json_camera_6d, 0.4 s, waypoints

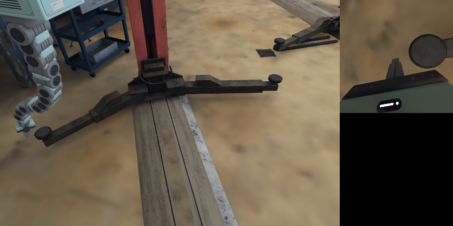R -1029 161 1622, -34 62 71, 72 -31 62, 0. Base. Camera 1434, -5 -73 -68
{"arm": {"position": [-1.029, 0.161, 1.622], "rotation": [-0.607, -0.716, 0.344, 0.720, -0.313, 0.619], "gripper": 0.000}, "base": [0.000, 0.000, 0.000]}

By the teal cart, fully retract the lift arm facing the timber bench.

{"arm": {"position": [-1.034, 0.180, 1.669], "rotation": [-0.589, -0.746, 0.310, 0.721, -0.313, 0.618], "gripper": 0.005}, "base": [0.000, 0.000, 0.000]}
